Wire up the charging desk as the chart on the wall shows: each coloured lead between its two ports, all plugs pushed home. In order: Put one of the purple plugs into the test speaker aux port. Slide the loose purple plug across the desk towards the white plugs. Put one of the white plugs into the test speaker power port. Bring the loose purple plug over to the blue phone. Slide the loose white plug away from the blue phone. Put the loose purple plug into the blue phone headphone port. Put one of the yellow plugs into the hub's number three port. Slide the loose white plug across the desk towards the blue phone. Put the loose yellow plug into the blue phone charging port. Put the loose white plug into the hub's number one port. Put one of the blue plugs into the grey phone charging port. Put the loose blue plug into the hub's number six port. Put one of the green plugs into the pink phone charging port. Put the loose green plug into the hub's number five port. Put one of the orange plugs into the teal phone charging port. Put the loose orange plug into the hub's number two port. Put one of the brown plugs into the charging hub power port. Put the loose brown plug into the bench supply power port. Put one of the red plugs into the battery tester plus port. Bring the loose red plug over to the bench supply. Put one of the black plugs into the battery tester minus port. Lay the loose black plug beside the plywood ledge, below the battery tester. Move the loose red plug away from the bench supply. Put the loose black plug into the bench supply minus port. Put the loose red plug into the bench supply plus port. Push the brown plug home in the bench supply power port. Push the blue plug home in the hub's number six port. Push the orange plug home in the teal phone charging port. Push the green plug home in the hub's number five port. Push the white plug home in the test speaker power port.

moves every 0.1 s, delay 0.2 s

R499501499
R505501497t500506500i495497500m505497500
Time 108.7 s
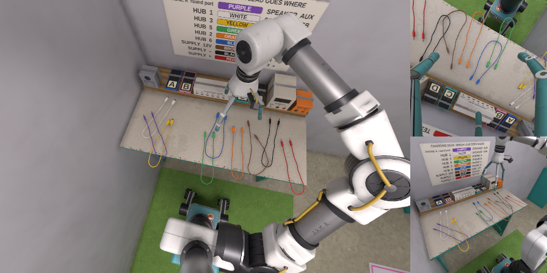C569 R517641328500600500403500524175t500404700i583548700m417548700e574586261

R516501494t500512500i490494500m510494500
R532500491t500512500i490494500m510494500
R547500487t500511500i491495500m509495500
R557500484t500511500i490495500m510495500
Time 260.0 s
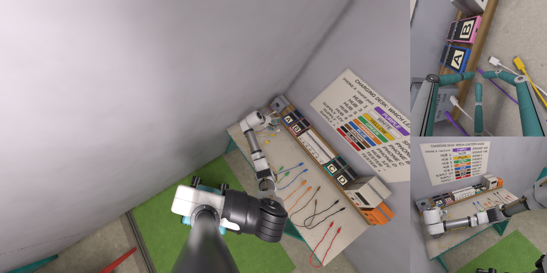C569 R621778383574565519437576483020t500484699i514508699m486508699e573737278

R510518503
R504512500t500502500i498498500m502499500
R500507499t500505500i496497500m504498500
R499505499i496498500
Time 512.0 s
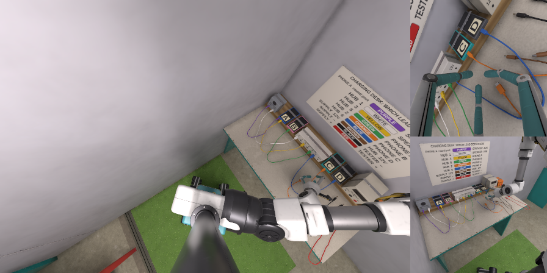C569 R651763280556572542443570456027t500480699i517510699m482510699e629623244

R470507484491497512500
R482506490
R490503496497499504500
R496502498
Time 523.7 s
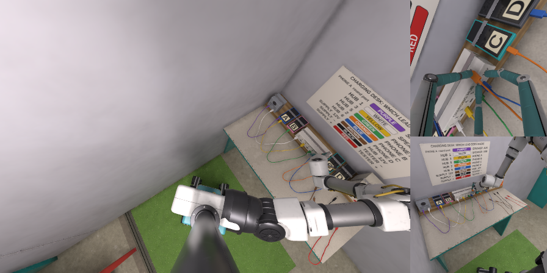C569 R672763317557573537438568461029t500479700i518511700m482511700e633635239

R495505499508500489500i495497500
R495507499510500485500i495497500m505497500
R495507499511500483500i495497500m505497500
R497507497511500482500i495497500m505497500
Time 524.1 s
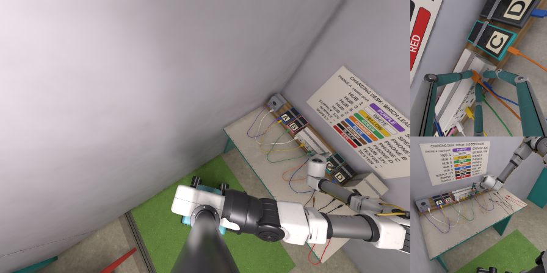C569 R672763317562567540443574464022t500479700i513508700m486508700e635651226

R498506496511501483500i495497500m505497500
R498504498508500487500t500502499i495497500m505497500
Ri495497500m505497500
R498501501t500503499i498499499m502499499
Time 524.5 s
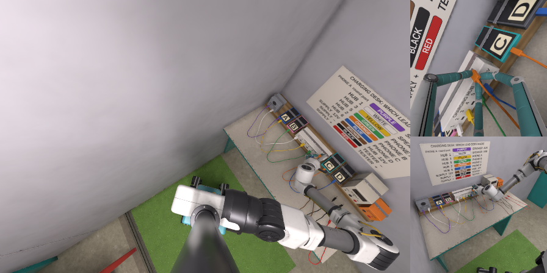C569 R672764318573550546458587474012t500479700i507504700m493504700e629680210

Rt500508498i492496496m507496496
R499500499t500508498i491495496m508495496
R497499498t500507498
R490498494t500507498m508496497
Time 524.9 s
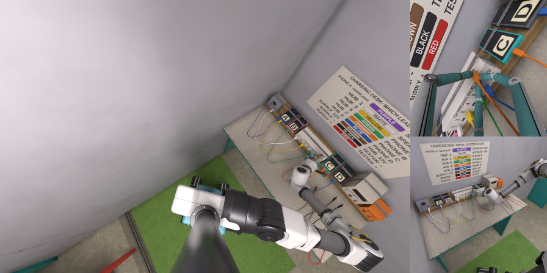C569 R672764318575545548462589476006t500482699i505502699m495502699e628682208

R481498492501500499500
R470500499502500497500i492496496m509496496
R462504511503500496500t500508498i490495496m510495496
R460506528503500495500t500509497i489494495m512494495
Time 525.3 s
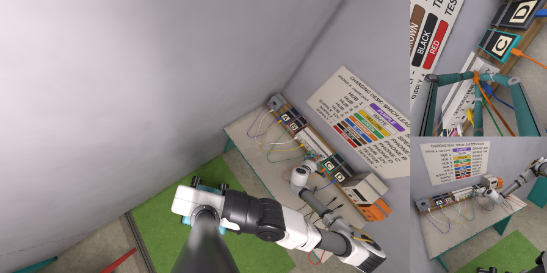C569 R668763316575545548462589476005t500483699i504502699m495502699e628682207

R462508541504500494500t500510497i487493494m513493494
R464508549504500494500t500511497i486492494m514492494
R466510550504500494500t500511496i485492493m516491493
R468512548503500494500t500512496i484491492m517491492
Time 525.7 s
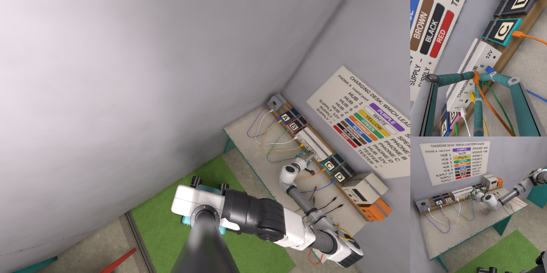C569 R656765325578539549467592480004t500484699i504502699m496502699e618706210

R472517541503499495500
R480520529
R488521515
R495515505
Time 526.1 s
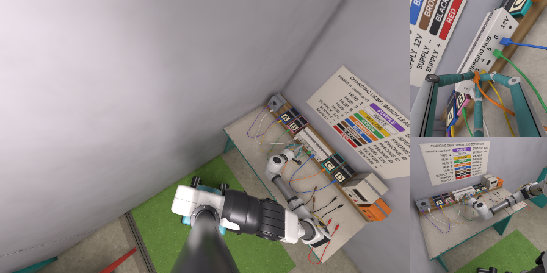C569 R647769340580532550473595483003t500485698i504502699m496502699e608723221

hold
hold
R499501499
hold
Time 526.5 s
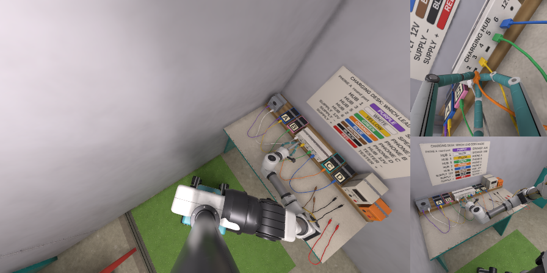C569 R645773342580531551474595483003t500485698i504502699m496502699e607725222

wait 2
R503504501503497497500t500515495i480489490m520489490
R506508503505495495500t500524490i469483482m531482482
R509509504505494495500t500526489i467481480m533481480
R509507505503496496500t500526489i466481480m534481480
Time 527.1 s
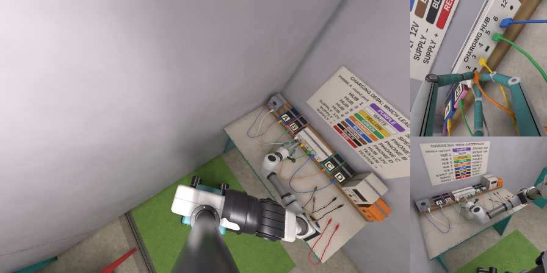C569 R646774343580529553475596484003t500485698i504502699m496502699e607725222

Rt500526489i466480479m535480479
hold
hold
hold
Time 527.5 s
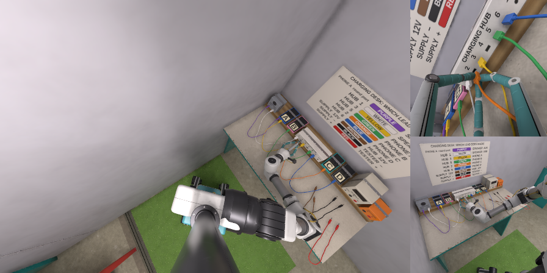C569 R648776345579524557480597487001t500487697i503502698m496502698e607724222

R501499501
R503499502499499499500
hold
R503500501
R502500501
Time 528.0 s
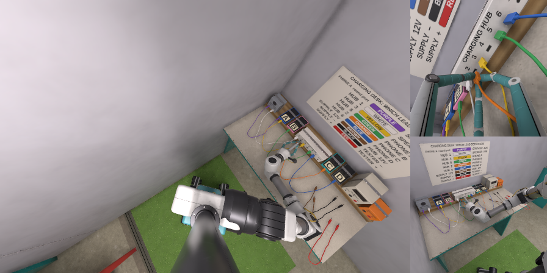C569 R649775345578524557481597486001t500487697i503503698m496502698e608724222

R503500502
R503500502
R504499503
R505499503
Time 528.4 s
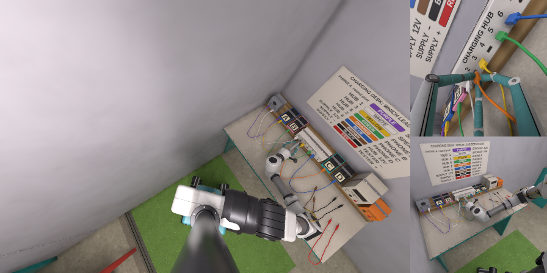C569 R650775346578524557481597486001t500487697i503503698m496502698e608724223

R506499503
R507499503
R507499504
R508499504
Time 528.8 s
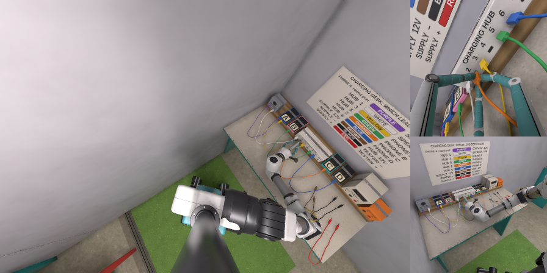C569 R651775346578524558481597486001t500488696i503503698m496503699e609724224

R509500505t500524491
R509500504
R511500505
hold
